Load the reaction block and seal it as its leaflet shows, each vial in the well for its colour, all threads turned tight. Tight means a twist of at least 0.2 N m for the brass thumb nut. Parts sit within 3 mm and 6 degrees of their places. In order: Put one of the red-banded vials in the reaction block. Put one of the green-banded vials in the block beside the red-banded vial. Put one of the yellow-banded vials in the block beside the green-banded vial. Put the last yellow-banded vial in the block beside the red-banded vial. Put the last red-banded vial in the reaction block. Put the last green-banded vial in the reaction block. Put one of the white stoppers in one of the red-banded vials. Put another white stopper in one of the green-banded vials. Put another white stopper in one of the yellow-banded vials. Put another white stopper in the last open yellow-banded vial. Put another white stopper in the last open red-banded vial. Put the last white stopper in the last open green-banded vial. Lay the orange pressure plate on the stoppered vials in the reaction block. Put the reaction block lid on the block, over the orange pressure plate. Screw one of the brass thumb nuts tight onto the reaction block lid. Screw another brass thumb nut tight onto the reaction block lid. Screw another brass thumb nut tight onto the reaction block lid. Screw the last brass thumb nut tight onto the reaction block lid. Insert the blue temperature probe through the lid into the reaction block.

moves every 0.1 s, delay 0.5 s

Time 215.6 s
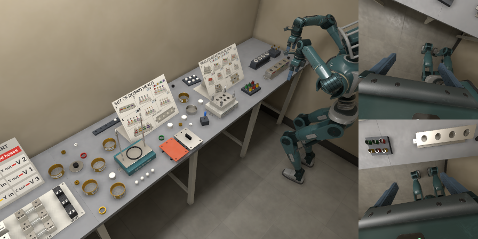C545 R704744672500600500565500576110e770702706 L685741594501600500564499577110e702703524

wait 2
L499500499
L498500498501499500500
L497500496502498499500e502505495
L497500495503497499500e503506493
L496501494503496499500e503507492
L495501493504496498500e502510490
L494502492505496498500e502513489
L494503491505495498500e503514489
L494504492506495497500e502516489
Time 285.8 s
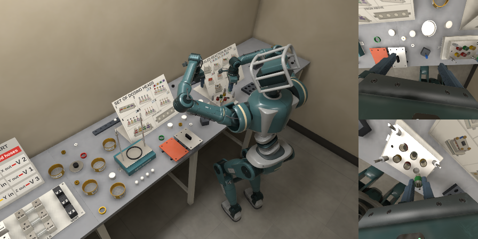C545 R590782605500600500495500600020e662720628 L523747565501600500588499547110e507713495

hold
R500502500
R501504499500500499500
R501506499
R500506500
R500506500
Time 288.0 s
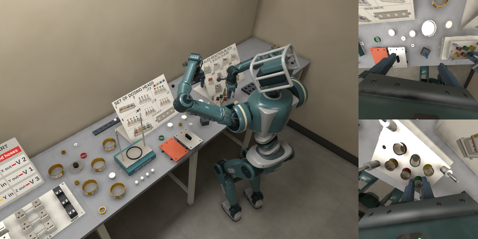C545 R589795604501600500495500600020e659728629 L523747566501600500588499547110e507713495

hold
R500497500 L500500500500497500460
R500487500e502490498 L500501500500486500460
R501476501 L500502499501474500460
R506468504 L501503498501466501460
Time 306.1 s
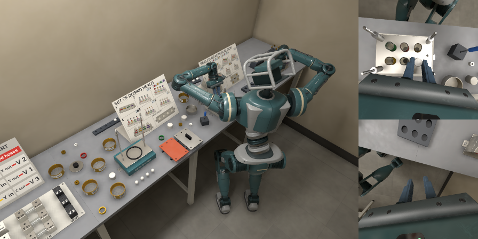C545 R675775636501600500532500595027e738735598 L569790599526588461417500445019e501736569

L496480506500492500500
L494485510500486500500
L493491513500482500500
L491494514499481500500
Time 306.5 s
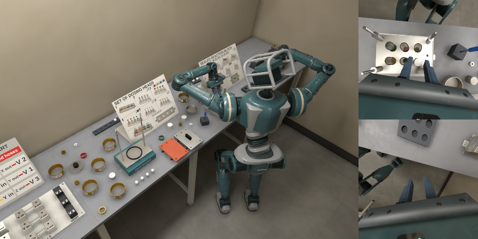C545 R675775636501600500532500595027e738735598 L569790599526588461417500445029e501736569

L490494514500481500500
L488495514500481500500
L483497514500481500500
L477499513500482501500
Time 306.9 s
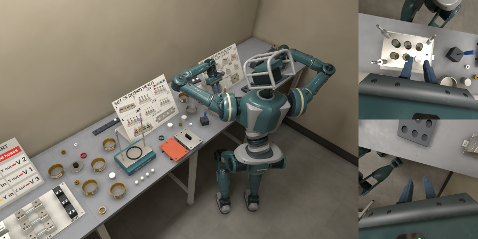C545 R675775636501600500532500595027e738735598 L568783602531588465424500435027e500736566

L471501513500482501500
L465503512500481500500
L461505513500481500500e493512480
L460505515500481500500e495508483
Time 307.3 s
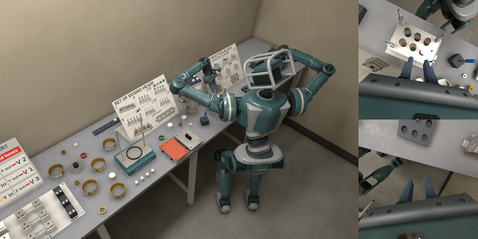C545 R675775636501600500532500595027e738735598 L563781608540588475446500416027e498737561

L462505520500481501500
L466506527500481501500
L472506535500482500500
L479506543500484500500
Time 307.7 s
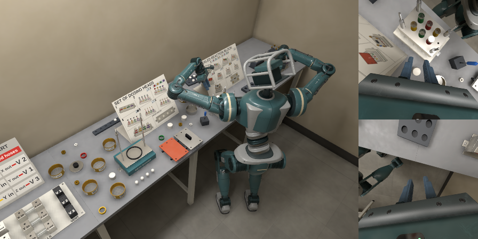C545 R675775636501600500532500595027e738735598 L551781613545588487472500404027e494742553

L487505549500485501500
L492506551500486501500
L495508551501486500500e515490535
L494511550501484500500e516492534
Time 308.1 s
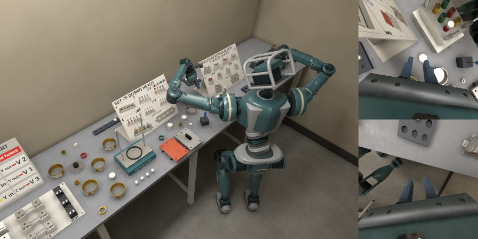C545 R675775636501600500532500595027e738735598 L534783622547588500501500400027e493745549

L492513547501483500500
L491515543501482500500
L490517538500481501500
L489518534500481501500
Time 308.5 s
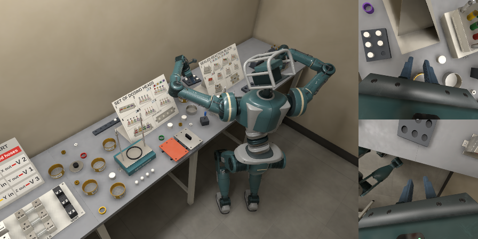C545 R675775636501600500533500595027e738735598 L527786642546588510524499403027e497741561

L489518532501481500500
L488519530501481500500
L489518527500482500500
L491514522500486500500
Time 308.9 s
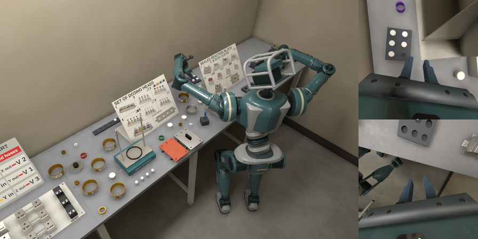C545 R675775636501600500532500595027e738735598 L523791662542588522547499412027e503740575

L494509516501491500500
L498504507501496500500
hold
L500500500
